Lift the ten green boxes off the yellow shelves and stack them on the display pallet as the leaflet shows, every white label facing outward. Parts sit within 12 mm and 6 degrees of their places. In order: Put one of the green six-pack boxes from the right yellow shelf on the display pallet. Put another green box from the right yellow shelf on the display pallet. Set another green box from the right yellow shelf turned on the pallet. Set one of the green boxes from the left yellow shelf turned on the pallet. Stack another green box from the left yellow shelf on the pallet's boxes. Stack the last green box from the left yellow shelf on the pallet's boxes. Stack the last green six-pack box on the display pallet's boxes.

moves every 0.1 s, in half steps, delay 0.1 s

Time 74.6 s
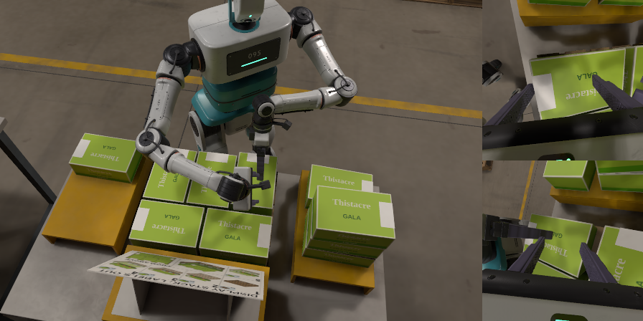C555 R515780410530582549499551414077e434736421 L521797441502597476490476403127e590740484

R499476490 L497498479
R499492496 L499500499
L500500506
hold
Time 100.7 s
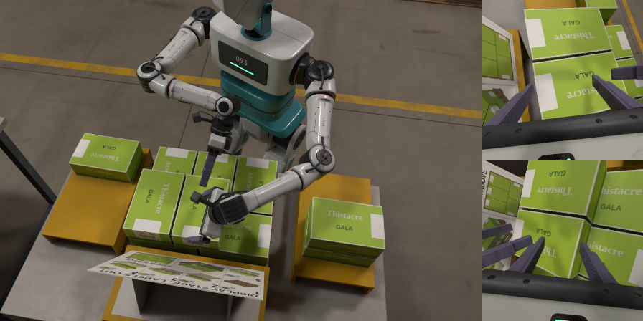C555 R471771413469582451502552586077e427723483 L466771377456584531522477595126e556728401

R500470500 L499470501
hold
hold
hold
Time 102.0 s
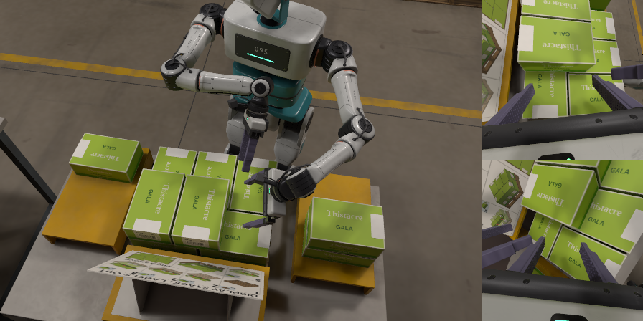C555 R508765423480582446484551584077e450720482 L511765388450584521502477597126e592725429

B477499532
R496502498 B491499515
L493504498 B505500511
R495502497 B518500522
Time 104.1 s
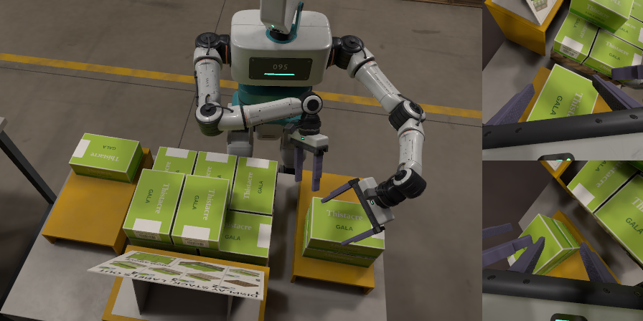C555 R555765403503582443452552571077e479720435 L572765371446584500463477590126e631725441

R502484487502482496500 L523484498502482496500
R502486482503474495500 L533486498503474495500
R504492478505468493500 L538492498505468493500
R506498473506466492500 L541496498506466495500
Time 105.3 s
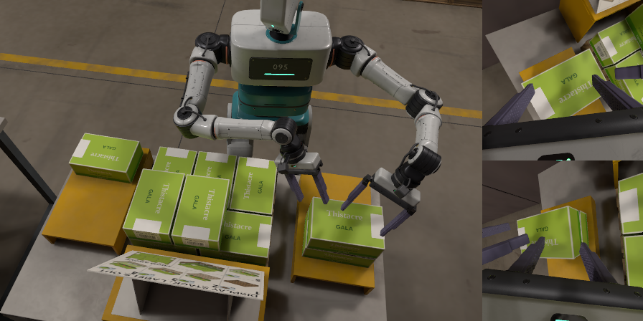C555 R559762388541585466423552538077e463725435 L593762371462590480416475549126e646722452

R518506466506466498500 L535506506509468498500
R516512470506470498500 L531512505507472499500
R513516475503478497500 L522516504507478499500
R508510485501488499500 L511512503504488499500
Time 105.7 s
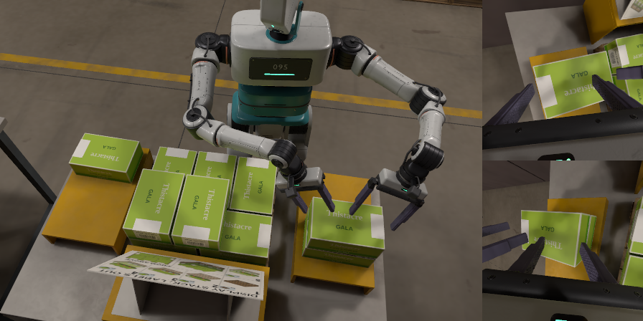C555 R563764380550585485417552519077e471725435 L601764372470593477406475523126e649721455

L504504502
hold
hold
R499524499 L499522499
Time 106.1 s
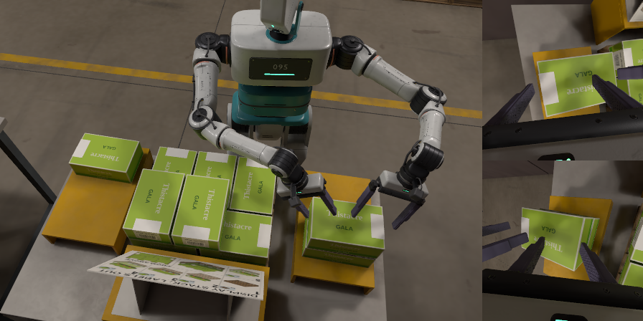C555 R564765378551585488416552514077e474725435 L603765373472593477405475517126e650722455

R499546499500502500500 L499544499
R503550497 L496552498
R509538498 L490540501
R518520500499500499500 L480520505500502503500
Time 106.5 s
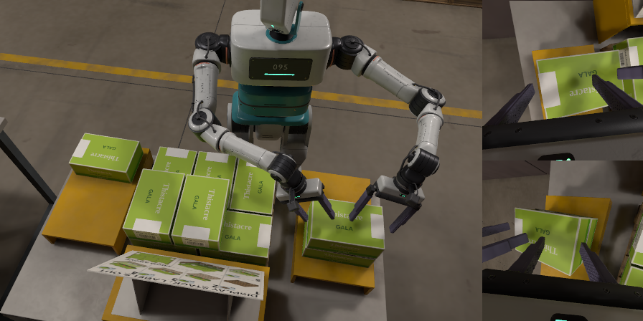C555 R564772378551585488416552515077e474729435 L602773372472593477405475517126e650725456

R526502499499500496500 L470504505500502506500
R527490500500500494500 L468496507501502507500
R531482502499502490500 L466492507502502509500
R532466503 L464476508
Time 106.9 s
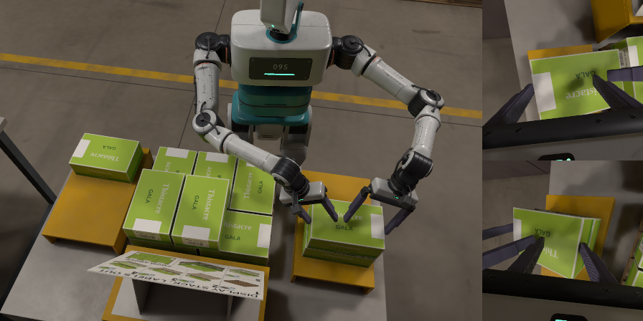C555 R567775378551585488417553515078e477730435 L599775373470593477405474518128e650726456

R532444506 L463454506501506510500
R530422513496506487500 L463428506499512511500
R530412522496514487500 L463416509501518510500
R528414529496522487506 L458420510501528510500
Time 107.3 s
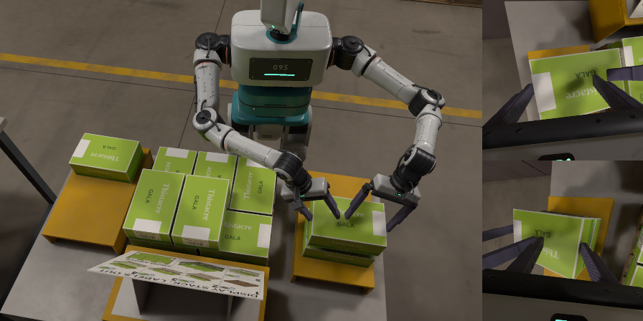C555 R567767378550585487417552518081e476726435 L599768373470593478405474519128e649723455

R525426534496528487500 L455430513499536511500
R526442538495532486500 L454446514501538510500
R525452537495534486500 L455458516502538511500
R525460534495534486500 L455466516502540511500
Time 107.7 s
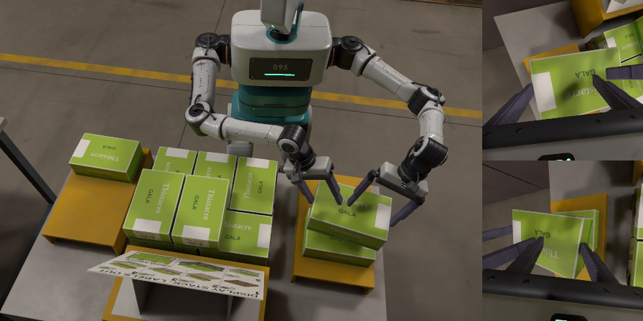C555 R566756384547586478420551531081e471719434 L597756374468593484410475535128e645718450

R527466530494536487500 L457472517504540510500
R525470528494536487500 L456476520504538510500
R524474527494536487500 L456480523504538510500
R524476521492536488500 L458482524505538509500
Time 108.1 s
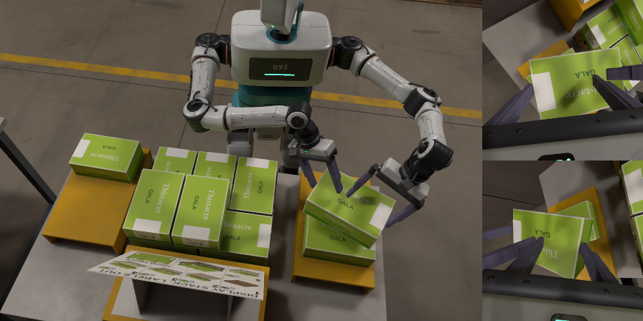C555 R567750394539585466432552552081e471715434 L594751375464593494424475559128e639715446

R523478520491536490500 L459484526505540509500
R523482517491538490500 L460488527505540509500
R523484514491538490500 L462490529507538507500
R522486513491538490500 L464492532508538506500
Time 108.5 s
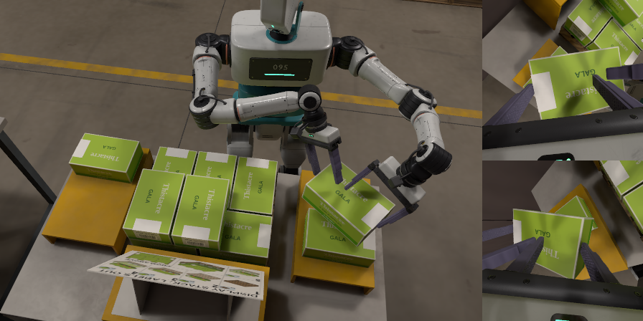C555 R569749401530585458445552566081e477711435 L591750377464593502439475575128e634713443

R519486510489538491500 L466492533508536506500e474484486
R517486504488534492500 L468492531508532506500e477480489
R513486496488528492500 L473492530508526506500
R508488485489520494500 L480494526510516505500
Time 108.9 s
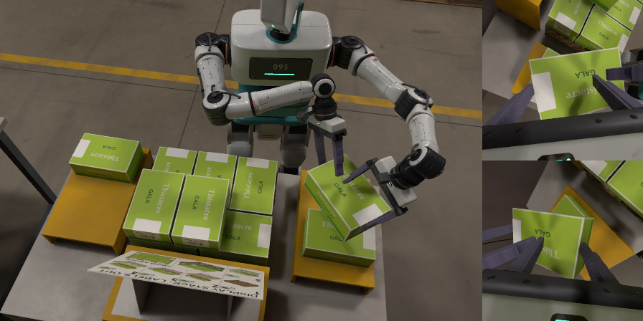C555 R572748409519586452465552578081e487709436 L586749379465593511461475589128e629710441

hold
hold
R501488475
B500500499
B500500492
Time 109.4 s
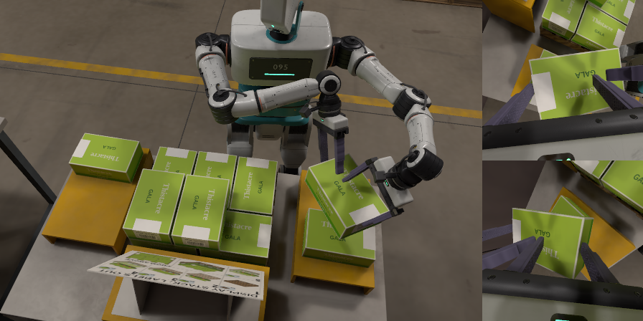C555 R573748410516586451470551580081e490708437 L585749380466593513466475591128e628709440

B500500479
B500500464
R497488473 L483496520 B500500451
R496488474 B500500441
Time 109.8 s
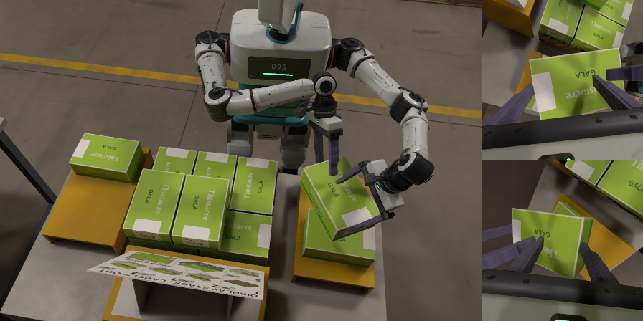C555 R566748408512586450475551582081e485708439 L577749377467593515471475592128e623709435

L486494523 B500500433
L489494523 B500500429
R496488474 L489494523 B500500428
R494488476486506496500 L492494524510504502500 B500500431
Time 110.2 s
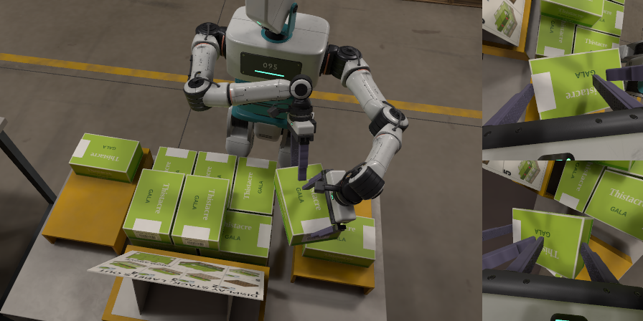C555 R543748404503586449492551585081e469708451 L547749372471593521490475596128e603709419

B500500436
B500500445
L500496524 B500500456
B500500470
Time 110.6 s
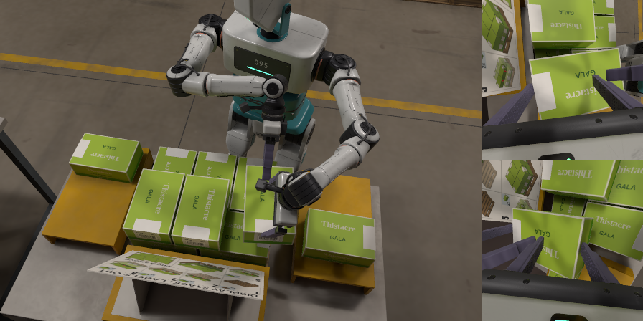C555 R519748405493586449509552585081e455708465 L517749372476593527510475596128e581709408

R493488474 B500500485
R494488476 L504494523
hold
hold
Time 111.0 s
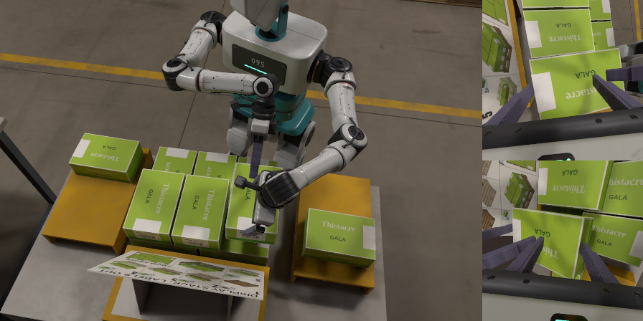C555 R513748406490586449514551585081e453708470 L509749373477593528515475596128e575709405

hold
hold
hold
R487488477
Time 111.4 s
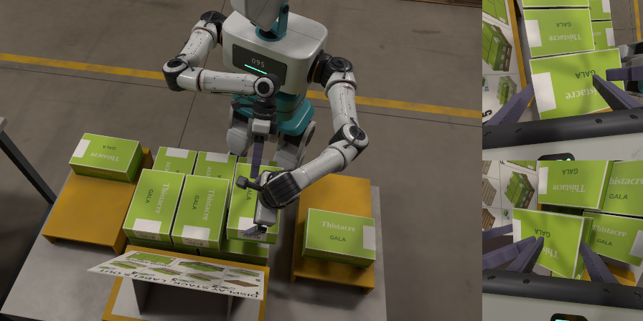C555 R513748406490586449514552585081e453708469 L509749373477593528515475596128e575709405

R482488476 L493496525510506499500
R476498476486508502500 L486504526
R477536475 L486542526
R480576475486506502500 L493584525
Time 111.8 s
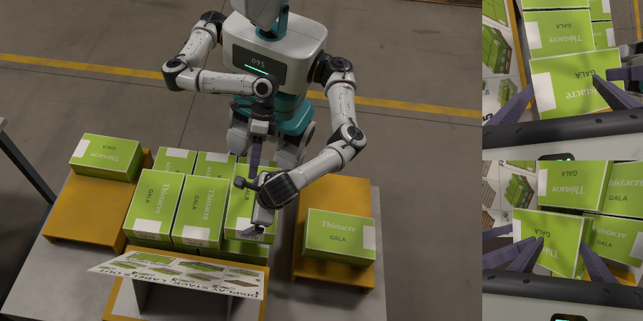C555 R511750406489585449514552584081e452709470 L507751373477593528516476596128e574710405

R477588475 L493600525
R473580476 L487590528
R476558479487504501500 L487566530
R481536479 L491544529511502498500
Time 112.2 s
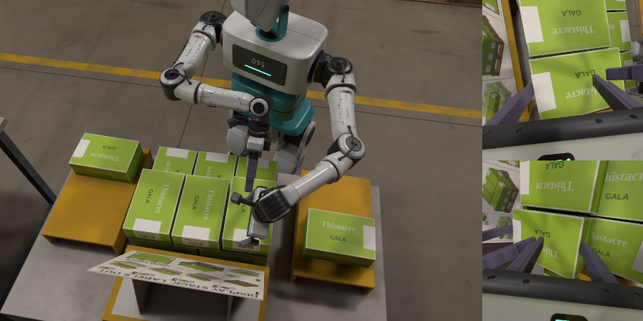C555 R509768406489585449514552584081e448719470 L505769373477593528516475596128e576719404

R490518485490502501500 L496524520509502498500
R495506494494502502500 L498510507504500499500
R497502503496502501500 L497500500503500500500
R501502510499502501500 L499498493501500501500
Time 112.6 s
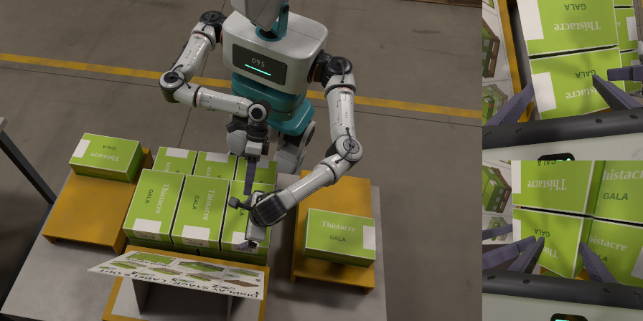C555 R508775406489585449514552584077e447723471 L504776373477593527516476596127e575722405

R501488510 L499484493
R501470504 L502470496
R501460501 L500460500
R500460500 L500460500
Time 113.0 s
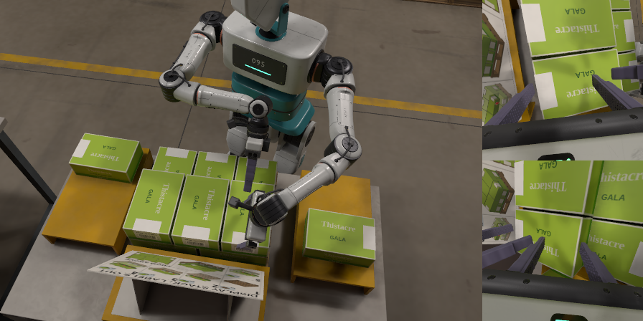C555 R508771408488585448514553584077e447722471 L504771372476593528516475596126e574721405

R500474500 L500474500
R500490500
hold
L500500500
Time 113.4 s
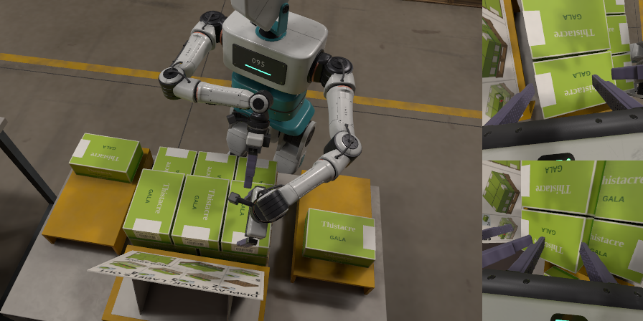C555 R509767408488585449514553584077e448719471 L504767372477593528516475596126e573718405

B499500501
B496500510
B488500525
R504500502500498500500 B480499542
L507496502 B474499555
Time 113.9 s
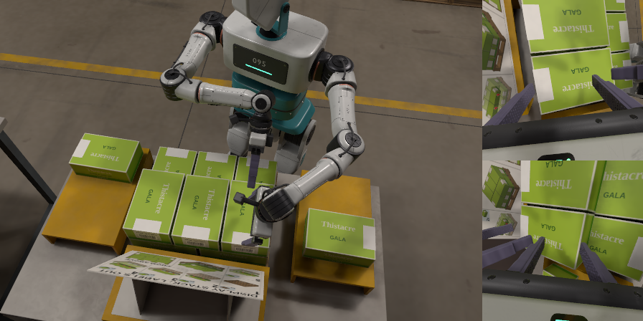C555 R513767408490585448511553584077e450719470 L510767373476593528513475596126e578718408

B470498563
R501500499 B468498565
L500500500 B470498563
B474499555
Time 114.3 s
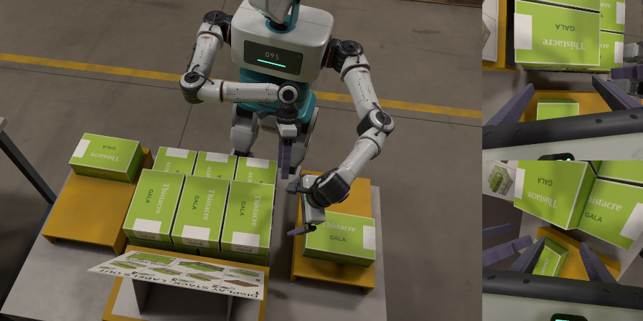C555 R540767418500585447495553585077e467719467 L544767383471593522495475597126e604718429

B480499542
R496500498 L496502498 B488500525
B496500509
L493502498
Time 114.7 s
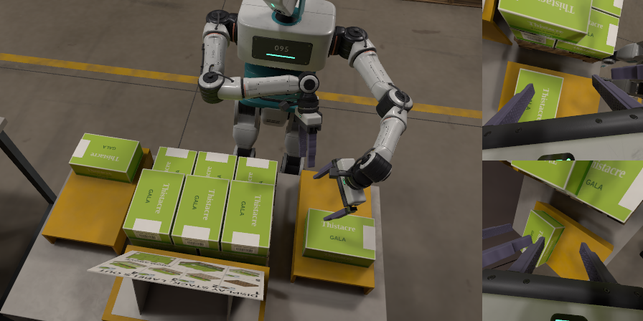C555 R558767429506585447484553583077e479719467 L566767393468593518482475595126e620718447

R497502497 L496502498
hold
hold
hold
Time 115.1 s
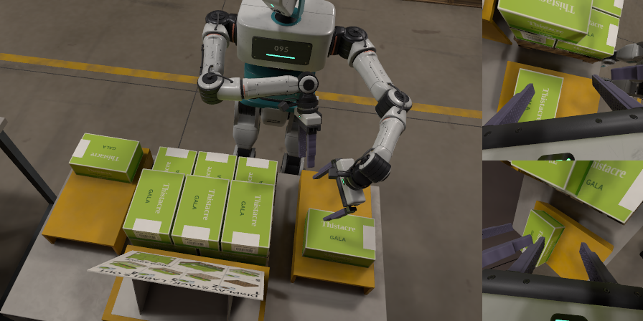C555 R558767428507585448484553583077e479719466 L565767393468593519482475595126e619718447

hold
R499492490500492503500 L510492494500492500500
R501484480498482507500 L521486484500482500500
R500484470495474510500 L531486478500474500500
